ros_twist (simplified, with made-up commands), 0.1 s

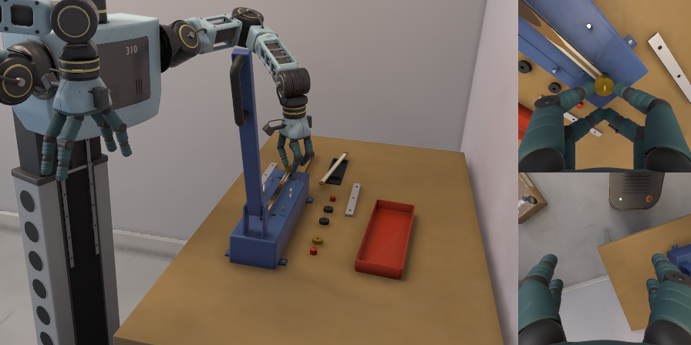R 329 -260 305, 0 0 -100, 0 100 0, 112, tips 19 -66 131, 19 66 131, -19 66 131, -19 -66 131. L 349 386 99, 4 8 -100, -90 44 0, 18, tips 18 16 130, 19 -18 130, -19 -5 126, -19 5 126. Base. Camera 1034 -813 640, -51 77 -38, 82 57 3

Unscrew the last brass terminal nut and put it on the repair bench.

right_twist: {linear: {x: 0.000, y: 0.000, z: 0.000}, angular: {x: 0.00, y: 0.00, z: 0.00}}
right_gripper: {position: 0.112}
right_thumb: {thumb_x: 0.000, thumb_y: 0.000, thumb_z: 0.000}
right_index: {index_x: 0.000, index_y: 0.000, index_z: 0.000}
right_middle: {middle_x: 0.000, middle_y: 0.000, middle_z: 0.000}
right_ring: {ring_x: 0.000, ring_y: 0.000, ring_z: 0.000}
left_twist: {linear: {x: 0.000, y: 0.000, z: 0.000}, angular: {x: 0.00, y: 0.00, z: 0.18}}
left_gripper: {position: 0.003}
left_thumb: {thumb_x: 0.000, thumb_y: 0.016, thumb_z: 0.013}
left_index: {index_x: 0.000, index_y: -0.024, index_z: 0.024}
left_middle: {middle_x: 0.000, middle_y: -0.022, middle_z: 0.022}
left_ring: {ring_x: 0.000, ring_y: 0.022, ring_z: 0.022}
cmd_vel: {linear: {x: 0.000, y: 0.000}, angular: {z: 0.00}}
